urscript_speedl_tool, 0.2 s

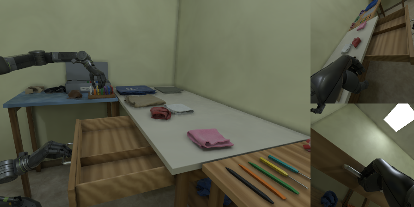R -363 420 681, 87 34 35, 32 -94 13, 0, tips 16 45 122, 21 53 126, 5 47 123, -12 47 121, -27 59 109. L -377 212 1151, 8 100 -5, -88 9 46, 25, tips 15 -27 124, 21 -67 125, 4 -67 125, -12 -67 122, -28 -69 109. Base. Camera 1139, 1 26 96, 100 -4 0

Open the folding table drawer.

speedl(in_tool([0.000, -0.009, -0.025, 0.00, 0.00, 0.00]), a=5) # right
rq_move(255) # right
set_thumb([0.000, 0.000, 0.000]) # right
set_index([0.000, 0.000, 0.000]) # right
set_middle([0.000, 0.000, 0.000]) # right
set_ring([0.000, 0.000, 0.000]) # right
set_little([0.000, 0.000, 0.000]) # right
speedl(in_tool([0.000, 0.000, 0.000, 0.00, 0.00, 0.00]), a=5) # left
rq_move(188) # left
set_thumb([0.000, 0.000, 0.000]) # left
set_index([0.000, 0.000, 0.000]) # left
set_middle([0.000, 0.000, 0.000]) # left
set_ring([0.000, 0.000, 0.000]) # left
set_little([0.000, 0.000, 0.000]) # left
set_base([0.000, 0.000, 0.00])
